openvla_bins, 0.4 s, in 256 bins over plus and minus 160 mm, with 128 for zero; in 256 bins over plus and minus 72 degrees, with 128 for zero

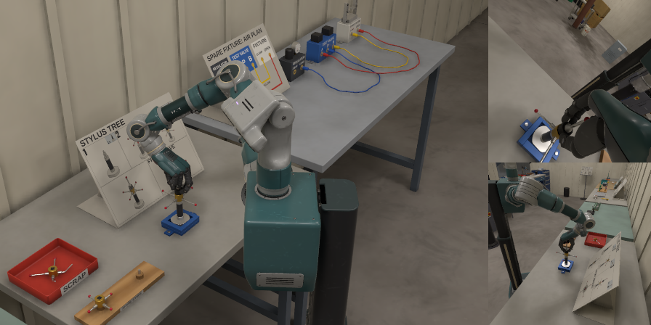R -198 76 2052, 1 84 54, 92 21 -34, 17, tips 14 29 124, 24 60 125, 7 62 125, -10 40 59, -21 39 54. Base. Camera 1314, 1 -84 -54

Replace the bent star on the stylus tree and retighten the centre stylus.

128 129 127 128 193 170 3 129 131 127 128 127 128 127 127 128 128 129 127 128 129 127 128 128 128
